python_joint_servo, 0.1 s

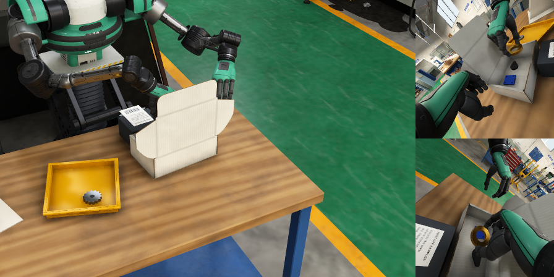R joints 76 18 -57 72 81 -75 -29, 571 21 993, -1 0 -100, 28 96 0, 31, tips 15 15 124, 15 77 125, 7 45 63, -10 43 56, -22 41 51. L joints 43 39 -16 93 71 -72 -26, 589 214 993, 18 -18 -97, -68 69 -26, 39, tips 15 -20 125, 21 -74 125, 4 -74 125, -13 -75 121, -28 -77 109. Torso joints 267. Base. Camera 1874 -770 1973, -66 49 -57, 58 81 2
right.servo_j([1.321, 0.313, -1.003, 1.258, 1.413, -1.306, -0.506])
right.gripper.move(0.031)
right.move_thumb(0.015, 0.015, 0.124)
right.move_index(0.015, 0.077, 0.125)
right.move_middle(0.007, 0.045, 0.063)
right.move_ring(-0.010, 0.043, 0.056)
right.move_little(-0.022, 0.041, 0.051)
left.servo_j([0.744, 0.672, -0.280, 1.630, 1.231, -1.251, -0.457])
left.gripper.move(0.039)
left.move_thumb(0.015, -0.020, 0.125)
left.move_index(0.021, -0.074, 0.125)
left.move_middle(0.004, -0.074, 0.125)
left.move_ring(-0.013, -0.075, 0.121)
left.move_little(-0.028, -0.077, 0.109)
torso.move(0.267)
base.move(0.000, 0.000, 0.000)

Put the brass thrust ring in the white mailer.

right.servo_j([1.346, 0.149, -1.019, 1.056, 1.421, -1.287, -0.646])
right.gripper.move(0.015)
right.move_thumb(0.016, 0.033, 0.121)
right.move_index(0.017, 0.058, 0.122)
right.move_middle(0.007, 0.045, 0.062)
right.move_ring(-0.010, 0.044, 0.056)
right.move_little(-0.021, 0.041, 0.052)
left.move_thumb(0.015, -0.021, 0.125)
left.move_index(0.021, -0.073, 0.125)
left.move_little(-0.027, -0.076, 0.109)
